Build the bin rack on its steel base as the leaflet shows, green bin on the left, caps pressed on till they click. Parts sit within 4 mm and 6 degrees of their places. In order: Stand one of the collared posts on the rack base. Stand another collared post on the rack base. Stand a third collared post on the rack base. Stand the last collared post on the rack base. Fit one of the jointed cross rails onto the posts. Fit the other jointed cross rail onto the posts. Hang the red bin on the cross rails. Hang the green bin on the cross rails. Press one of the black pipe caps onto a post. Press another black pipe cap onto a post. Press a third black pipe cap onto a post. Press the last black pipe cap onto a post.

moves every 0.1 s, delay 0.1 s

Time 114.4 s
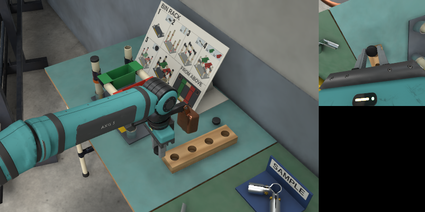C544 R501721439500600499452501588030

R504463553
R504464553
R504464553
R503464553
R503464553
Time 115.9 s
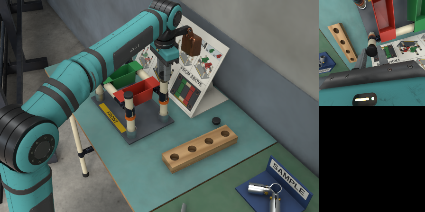C544 R505695492500600500452500588030

hold
R499499500
R499501500
R499504500
R499505500
R499506499501500500500
R499506499
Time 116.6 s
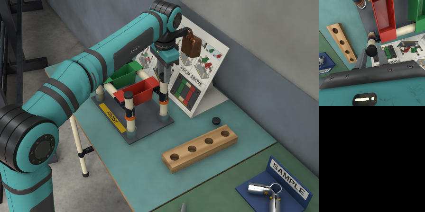C544 R505697492500600500452500588030

R499506499
R499506499
R499506500
R499506499
R499506499
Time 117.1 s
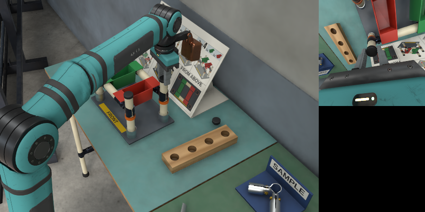C544 R505700492500600501452499588030

R499509500
R499510500
R499513500
R500515500
hold
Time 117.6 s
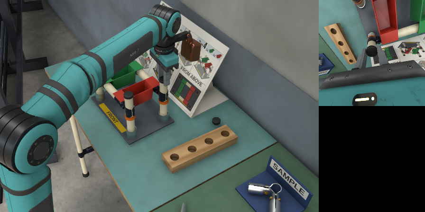C544 R505700492500600501452499588030

hold
R500513500
R499507500500500500500
R499501499500500499515
R499499499
hold
